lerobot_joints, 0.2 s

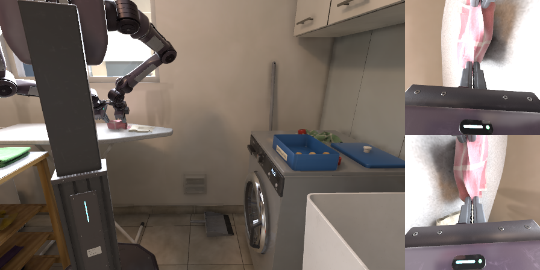R joints 61 47 -112 104 -21 -61 50, 474 -206 94, 59 -17 -79, 73 -30 62, 3. L joints 33 11 -73 77 -10 -48 -26, 515 -110 95, 54 -30 -78, -73 30 -62, 2. Torso joints 945. Base. Camera -910 -100 407, 87 -40 -30, -42 -91 0
{"right_j1.pos": 61.2, "right_j2.pos": 47.0, "right_j3.pos": -111.5, "right_j4.pos": 103.9, "right_j5.pos": -21.1, "right_j6.pos": -61.2, "right_j7.pos": 49.5, "right_grip.pos": 3, "left_j1.pos": 33.0, "left_j2.pos": 11.2, "left_j3.pos": -73.4, "left_j4.pos": 77.3, "left_j5.pos": -9.5, "left_j6.pos": -48.5, "left_j7.pos": -26.2, "left_grip.pos": 2, "t1.pos": 944.6, "forward.pos": 0.0, "left.pos": 0.0, "turn_left.pos": 0.0}

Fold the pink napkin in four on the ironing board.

{"right_j1.pos": 60.6, "right_j2.pos": 43.8, "right_j3.pos": -117.6, "right_j4.pos": 103.0, "right_j5.pos": -12.9, "right_j6.pos": -64.7, "right_j7.pos": 47.9, "right_grip.pos": 5, "left_j1.pos": 31.6, "left_j2.pos": 13.8, "left_j3.pos": -78.6, "left_j4.pos": 78.8, "left_j5.pos": -2.4, "left_j6.pos": -46.3, "left_j7.pos": -27.2, "left_grip.pos": 5, "t1.pos": 944.7, "forward.pos": 0.2, "left.pos": 0.1, "turn_left.pos": 0.0}
